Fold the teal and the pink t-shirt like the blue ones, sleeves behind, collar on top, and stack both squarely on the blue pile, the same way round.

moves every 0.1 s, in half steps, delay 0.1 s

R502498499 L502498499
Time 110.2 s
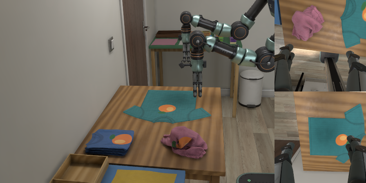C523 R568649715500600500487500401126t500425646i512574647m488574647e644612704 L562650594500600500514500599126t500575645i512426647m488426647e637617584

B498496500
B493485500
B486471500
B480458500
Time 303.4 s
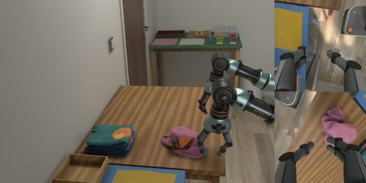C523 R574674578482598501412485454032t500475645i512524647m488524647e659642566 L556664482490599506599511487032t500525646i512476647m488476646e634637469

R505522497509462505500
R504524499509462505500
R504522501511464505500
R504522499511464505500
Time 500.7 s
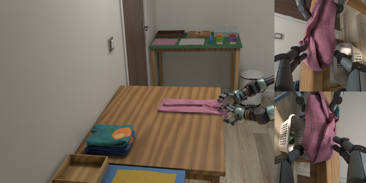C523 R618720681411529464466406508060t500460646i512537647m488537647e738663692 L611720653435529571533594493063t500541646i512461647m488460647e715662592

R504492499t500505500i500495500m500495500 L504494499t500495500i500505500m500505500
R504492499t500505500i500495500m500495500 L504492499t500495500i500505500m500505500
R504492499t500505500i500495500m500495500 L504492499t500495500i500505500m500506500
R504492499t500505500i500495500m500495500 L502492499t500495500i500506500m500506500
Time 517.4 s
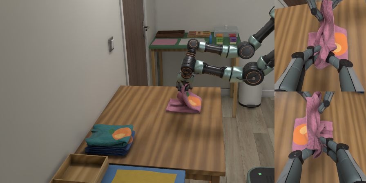C523 R562682695471581449405479522000t500492646i512505648m488506647e658645711 L556682667496581559595521478000t500511647i512495648m488495648e635644611

R529496494 L529498494 B513500500
R531498493 L530498492 B515500500
R531500493 L531500493 B516500500
R531498493 L531498493 B516500500
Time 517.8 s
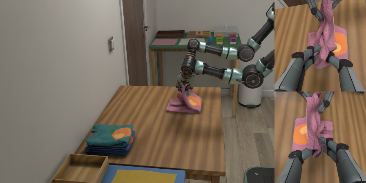C523 R563682695471581449405479522000t500492646i512505648m488506647e657650711 L556682667495581559595521478000t500511647i512495648m488495648e634649612

R533498493 L533498493 B516501500
R538498493 L538496493 B517501500
R536498490 L538498493 B517500500
R532498491 L532500491 B517500500
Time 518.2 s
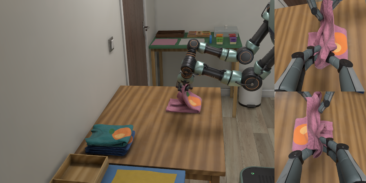C523 R562682695471581449405479522000t500492646i512505648m488506647e656653710 L556682667495581559595521478000t500511647i512495648m488495648e634653614

R533498493 L534498491 B517500500
R533498493 L531496493 B516500500
R532498491 L530498492 B514500500
R530498492 L529498494 B513500500
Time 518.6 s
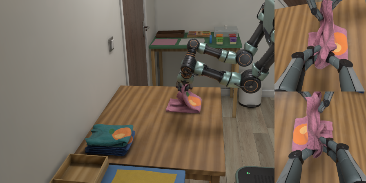C523 R562683695471581449405479522000t500492646i512505648m488506647e655656709 L555682667496581559595521478000t500511647i512495648m488495648e633656615

R527496494 L529498494 B513500500
R523498494 L525498495 B512500500
R520500496 L520498496 B510500500
R516500496 L516498496 B508500500
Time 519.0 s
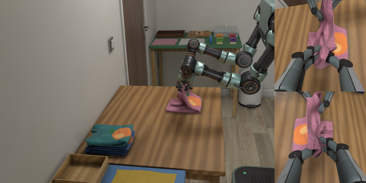C523 R562682695471581449405479522000t500492646i512505648m488506647e654658708 L556682667495581559595521478000t500511647i512495648m488495648e633658616

R515496498 L514498496 B506500500
R511496497 L511498497 B504501500
R507498498
L504498499
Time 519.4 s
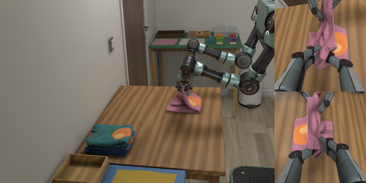C523 R562682695471581449405479522000t500492646i512505648m488506647e654659708 L555682667496581559595521478000t500511647i512495648m488495648e633658616

hold
hold
hold
hold
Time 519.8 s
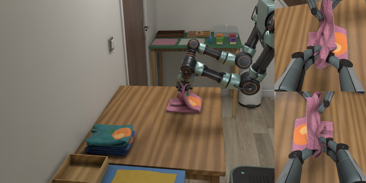C523 R562682695471581449405479522000t500492646i512505648m488506647e654659708 L556682667496581559595521478000t500511647i512495648m488495648e633658616

hold
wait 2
R498504499499500498500 L498504499499500498500
R492510500500500494500 L494510500498500493500
R485516502498500491500 L487516502498500491500
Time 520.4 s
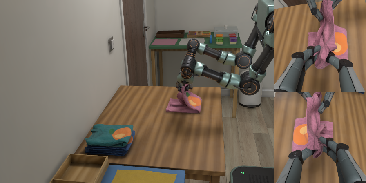C523 R562683695472581449404481522000t500492646i512505648m488506647e652658708 L555683667497581558596520478000t500511647i512495648m488495648e631658616

R483520501497500489500 L482520503497500489500
R480524502498500487500 L480522502496500486500
R480526502496500484500 L480526502496500484500
R480526502496500484500 L480528502494498484500
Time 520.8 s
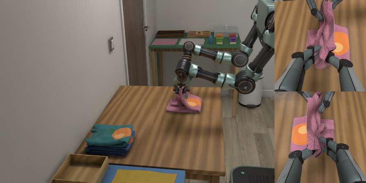C523 R558688695479583447403490522000t500492646i512505648m488506647e646655711 L551688667504582556597510477000t500511647i512495648m488495648e624655615

R480526502496500484500 L480528502494498484500
R480528502499500483500 L482526503493500483500
R482528503499500481500 L484528504493500483500
R482528503499500481500 L484528504493500483500
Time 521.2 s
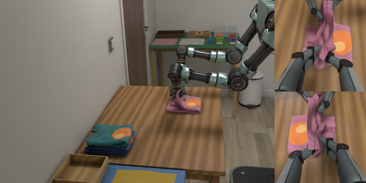C523 R553694696490583446402502522000t500492646i512505648m488506647e637649714 L547694668515584553597497478000t500511647i512495648m488495648e614649616

R484526504501500482500 L484528504492500485500
R486524504501500484500 L485524502492500485500
R491520503500500485500 L489520501491500487500
R493516502500500487500 L493516502495500490500
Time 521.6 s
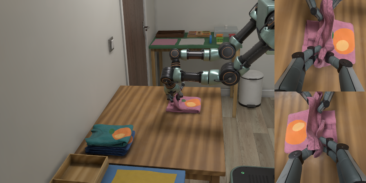C523 R550700697501584446404515522000t500492646i512505648m488506647e627641717 L544700669525584549596484478000t500510646i512496647m488496647e605641618

R496510501501500490500 L498510501496500493500
R500504500 L500504500497500495500
hold
R504498499
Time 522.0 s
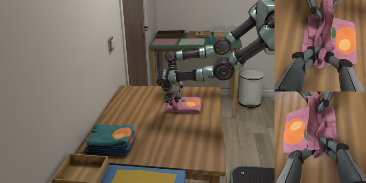C523 R549703697506584446405521522000t500492646i512505648m488506647e623637718 L543703669529584546595479479000t500510646i512496647m488496647e600637618

hold
hold
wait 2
R502496501501500504500t500524486i500480489m500482490 L500498500501500504500t500476487i500519490m500518490
R500496500502500507500t500512492i500492494m500493495 L498496499502500509500t500488493i500506495m500506495
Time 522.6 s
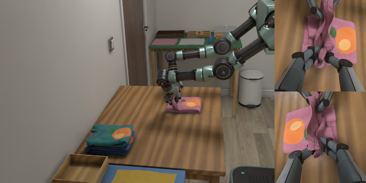C523 R549703697506584446405520522000t500492646i512505648m488506647e624637718 L543703669529584546595479479000t500510646i512496647m488496647e601637618

R499498502503500509500t500492498i500512498m500512499 L498496499501500511500t500508498i500487499m500487499
R496496501503500509500t500480500i500516499m500521500 L498496499501500511500t500519499i500477499m500481499
R496496501505500510500t500478501i500521500m500522501 L498496499501500511500t500522500i500476500m500479500
R496496501505500510500t500484501i500517501 L496496501501502511500t500515501i500484500m500483500
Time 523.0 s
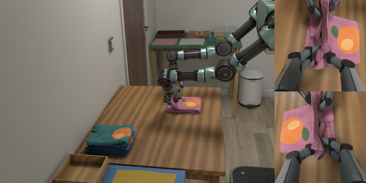C523 R548702697500585448403514522019t500481645i512515646m488518646e626640717 L542703669523585547597486478020t500520645i512482646m488484646e604641618

R498496501503500509500t500494500i500510500m500507500 L496496501501502511500t500505500i500494500m500491500
R498498501503500511500t500499500i500504500m500502500 L496496501501500511500
R495496503503500511500 L496498501501500511500
R495496503503500509500t500501500 L496498501501500511500
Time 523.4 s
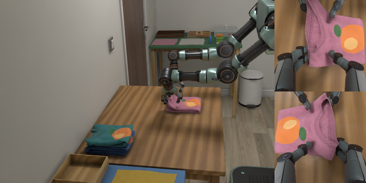C523 R546702698494587450403506522041t500470646i512528646m488528647e629643716 L540702669516587547597494478040t500529645i512472646m488472646e607643618

R495496503503500509500 L494498500501500511500
R496498501505500510500 L494496500501500511500
R494498500505500510500 L493496502503500511500
R494496500503500511500 L495498503503500511500
